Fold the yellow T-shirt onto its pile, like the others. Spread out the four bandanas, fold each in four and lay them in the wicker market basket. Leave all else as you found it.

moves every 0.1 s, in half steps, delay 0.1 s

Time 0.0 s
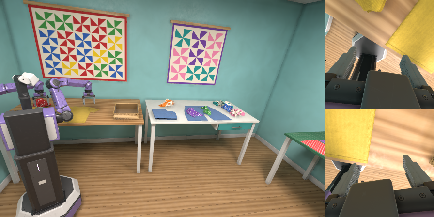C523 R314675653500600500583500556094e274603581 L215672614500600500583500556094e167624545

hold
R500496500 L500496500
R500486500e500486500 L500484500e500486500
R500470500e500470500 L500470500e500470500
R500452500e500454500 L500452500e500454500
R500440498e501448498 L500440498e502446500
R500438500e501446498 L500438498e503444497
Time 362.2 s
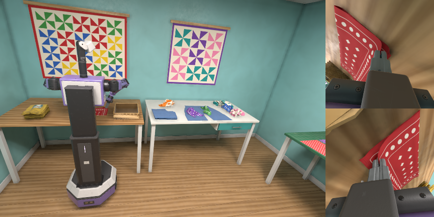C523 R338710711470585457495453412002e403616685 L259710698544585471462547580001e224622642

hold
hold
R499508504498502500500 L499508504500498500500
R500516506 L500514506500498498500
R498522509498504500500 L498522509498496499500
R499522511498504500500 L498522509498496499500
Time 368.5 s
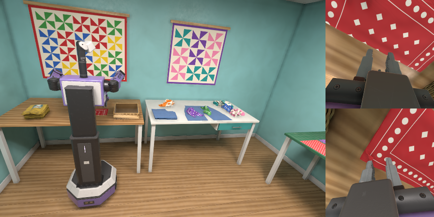C523 R334706711497600497446496416026e391594685 L307701673499600500586500551030e238601654

R494510491503504497500 L543502489500534498500
R496508493 L533504492500526500500
R497506495501502498500 L525502494500518500500
L514502497500510500500
L506500499
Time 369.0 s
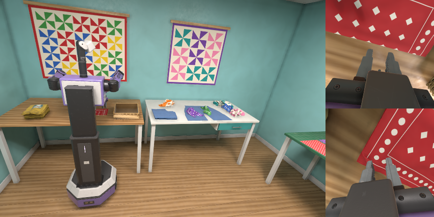C523 R333709709500600499444499417026e387595685 L316701671500600500596500529030e246603658

hold
hold
R499506496 L508500500500506500500
R499512494 L516502500500514500500
R496520491502500500500 L529504501500524500500
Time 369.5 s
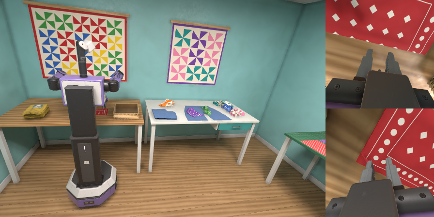C523 R333709709500600499444499417026e387595685 L316701671500600500596500527030e246603658

R494524491 L535506501500530500500
R494524493 L540506504500536500500
R497522497 L541506506500538500500
R500516500 L541508508500538500500
R502514501 L542510510500536500500
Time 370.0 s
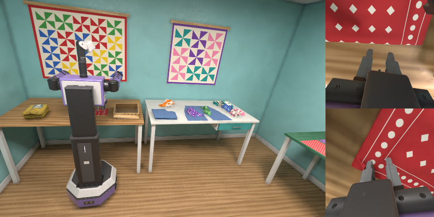C523 R332714707500600500444500417026e385598685 L324703671500600500600500504030e254603660

R506508507 L540512512500536500500
R506506509 L540512512500534500500
R510504514 L538514513500534498500
R513502517e502498500 L539514515501532498500
R517500525e508500500 L537514517502532500500
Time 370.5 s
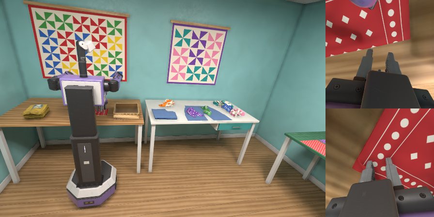C523 R333716709500600500444500417026e385600685 L333705674500600500597500477030e263605662

R520500530 L535514516500530500500
R523500533 L533514516500528500500
R525500535 L531514517500528500500
R523498535499500502500 L532512521502526500500
R520496532497500503500 L530510521500524500500
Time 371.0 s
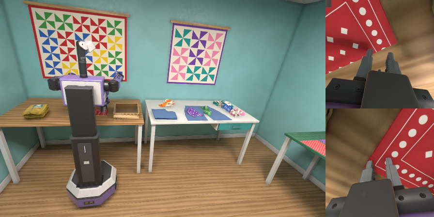C523 R338716716500600500444500417026e389601686 L341709678500600500588500453030e273609662

R517494527495500503500 L526508520500518500500
R513492517493500504500 L519506518500512500500
R507494511 L511502512
R503496503
hold
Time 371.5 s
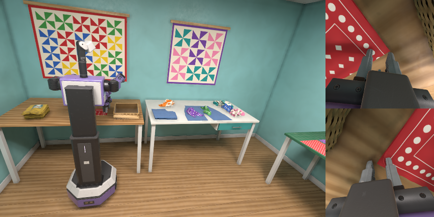C523 R341715720498600496444495417026e392603686 L346710682500600500583500444030e277611662

hold
R497500495500500500504 L501508498500500500503
R494504491500500500509 L503518497500500500504
R490506486 L503524497502500501500
R488506486 L503524497
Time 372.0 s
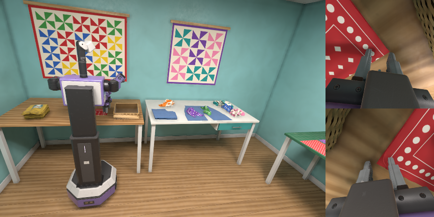C523 R341715720497600496444495417035e392603686 L346711681500600500583500444034e278612662

R491504488 L504520499
R494502491 L503516497
R497502495 L501510498
R498500499500500502503
hold
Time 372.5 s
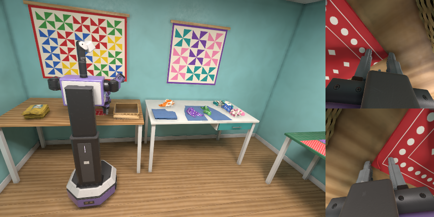C523 R339716717498600496444495417035e391603686 L347716681499600501583501444034e280615661

hold
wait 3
R500502500
R500504498 L500502500
R500506498 L500504500
R500508498 L500506500
